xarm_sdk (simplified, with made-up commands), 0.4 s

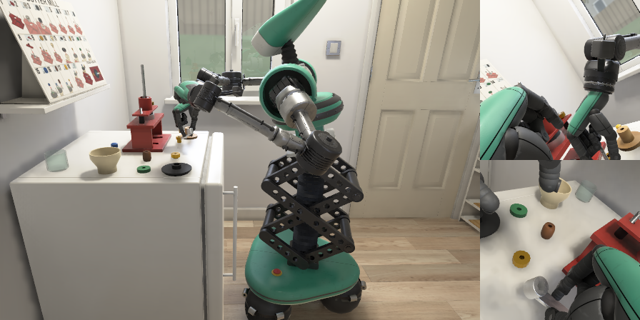R 424 275 911, -13 21 -97, 76 65 4, 3, tips 15 33 124, 16 56 126, 7 45 63, -10 43 56, -22 42 51. L 377 344 1021, 39 -59 -71, -50 51 -70, 25, tips 15 -19 124, 15 -75 125, 6 -43 74, -10 -40 66, -22 -39 59. Base. Camera 1 1309 1219, 20 -92 -35, -98 -22 2
right.set_servo_cartesian([424.1, 274.6, 911.2, 177.9, -13.9, 131.1])
right.set_gripper_position(26)
right.move_thumb(15.1, 32.8, 124.0)
right.move_index(15.9, 56.4, 125.7)
right.move_middle(6.5, 44.9, 63.2)
right.move_ring(-10.0, 42.6, 55.9)
right.move_little(-21.9, 42.0, 51.1)
left.set_servo_cartesian([377.1, 344.1, 1021.4, -135.3, -5.9, -141.0])
left.set_gripper_position(222)
left.move_thumb(15.3, -18.9, 124.5)
left.move_index(15.1, -74.7, 125.1)
left.move_middle(6.0, -43.3, 74.0)
left.move_ring(-10.0, -39.9, 65.9)
left.move_little(-21.5, -38.8, 59.5)
base.move(0.0, 0.0, 0.0)

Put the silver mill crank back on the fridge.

right.set_servo_cartesian([422.1, 273.3, 900.0, 177.1, 1.5, 129.1])
right.set_gripper_position(3)
right.move_thumb(16.3, 45.3, 119.8)
right.move_index(18.0, 42.6, 120.7)
right.move_middle(6.5, 44.9, 63.0)
right.move_ring(-10.1, 42.1, 56.3)
right.move_little(-21.6, 42.0, 51.2)
left.set_servo_cartesian([377.1, 344.3, 1021.4, -135.3, -5.9, -141.0])
left.set_gripper_position(218)
left.move_thumb(15.2, -19.0, 124.5)
left.move_index(15.1, -74.8, 125.0)
left.move_middle(5.7, -43.7, 73.4)
left.move_ring(-10.0, -39.9, 66.1)
left.move_little(-20.6, -38.8, 58.9)
base.move(0.2, -0.1, 0.0)
